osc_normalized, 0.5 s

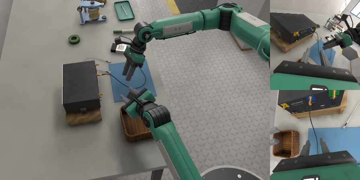R 556 -519 90, 39 35 -85, 27 -93 -25, 36. L 564 -384 136, 41 -82 -40, -81 -53 26, 36. Camera 593 180 907, -6 -60 -80, -99 11 0

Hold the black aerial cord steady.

[0.045, 0.031, -0.105, -0.013, -0.009, 0.033, 0.43, 0.000, 0.000, 0.000, 0.000, 0.000, 0.000, 0.35]
